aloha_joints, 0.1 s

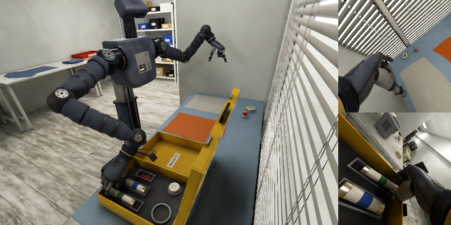R joints 54 73 -90 99 -145 99 -58, 373 -565 57, -24 -27 -93, 8 -96 26, 20, tips 15 22 124, 15 71 126, 6 44 74, -10 40 66, -22 39 59. L joints 14 66 21 121 69 -98 20, 437 427 346, 0 0 -100, -100 0 0, 72, tips 15 12 123, 15 -106 124, 6 -44 75, -10 -40 66, -21 -39 60. Torso joints 753. Base. Camera 822 -791 622, -50 72 -48, 84 54 -7
[0.245, 1.147, 0.374, 2.108, 1.205, -1.716, 0.348, 0.75, 0.015, 0.012, 0.123, 0.015, -0.106, 0.124, 0.006, -0.044, 0.075, -0.010, -0.040, 0.066, -0.021, -0.039, 0.060, 0.942, 1.267, -1.570, 1.733, -2.536, 1.722, -1.008, 0.21, 0.015, 0.022, 0.124, 0.015, 0.071, 0.126, 0.006, 0.044, 0.074, -0.010, 0.040, 0.066, -0.022, 0.039, 0.059, 0.753, 0.000, 0.000, 0.000]

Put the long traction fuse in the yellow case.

[0.244, 1.147, 0.375, 2.108, 1.205, -1.717, 0.347, 0.75, 0.015, 0.012, 0.123, 0.016, -0.106, 0.124, 0.006, -0.043, 0.075, -0.010, -0.041, 0.066, -0.021, -0.040, 0.061, 0.934, 1.261, -1.573, 1.723, -2.539, 1.713, -1.001, 0.21, 0.015, 0.022, 0.124, 0.015, 0.071, 0.125, 0.006, 0.043, 0.074, -0.010, 0.040, 0.066, -0.021, 0.039, 0.059, 0.753, 0.000, 0.000, 0.000]
